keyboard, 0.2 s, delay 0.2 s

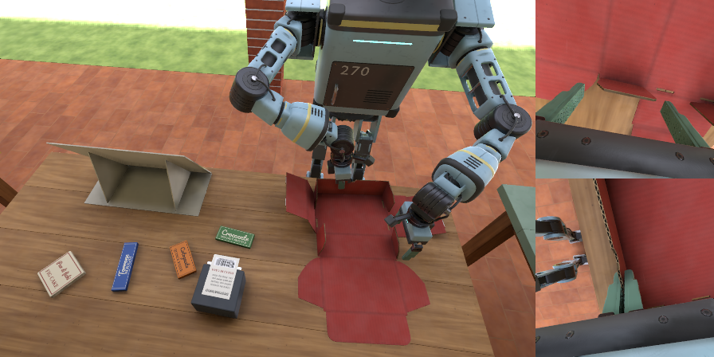R 254 812 606, 17 98 -5, -6 -4 -100, 3. L 406 807 397, -1 100 0, 5 0 100, 110. Base. Camera 867, 0 79 62, 100 0 0

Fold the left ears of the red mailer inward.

R> x3 L> a1 f2 s1
